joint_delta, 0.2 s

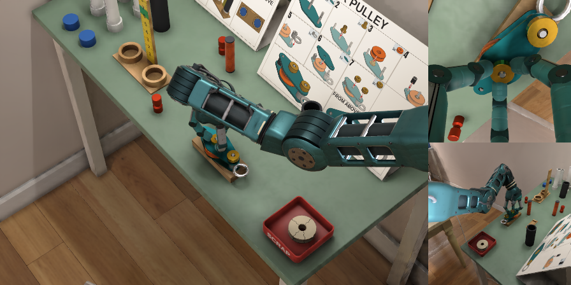R joints -15 48 52 -41 -106 -85, 604 72 63, 0 0 -100, -2 100 0, 20, tips 0 -17 150, 19 11 151, -13 8 150. Torso joints 615. Base. Camera -105 724 1316, 45 -41 -80, -70 -71 -3

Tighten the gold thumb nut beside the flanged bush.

R500498503500498501501t500500500i501500500m499501500 B500500500
